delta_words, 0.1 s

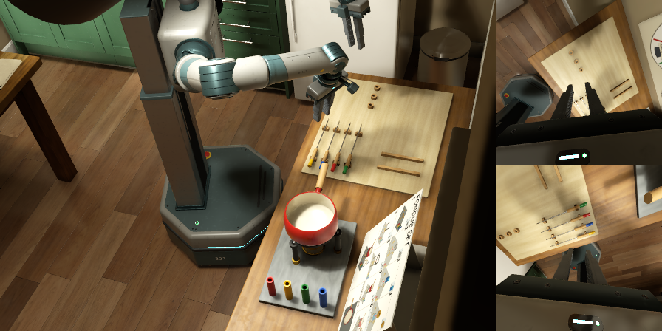R 54 1364 1432, -15 97 17, -76 0 -65, 30. L 196 1318 1710, 14 98 -14, 71 -20 -68, 30. Base. Camera 1588, -10 74 67, 99 13 0

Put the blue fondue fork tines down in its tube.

R right 1 down 28 away 1 tipaway 3 cw 13 tipleft 2 L right 0 B500500500
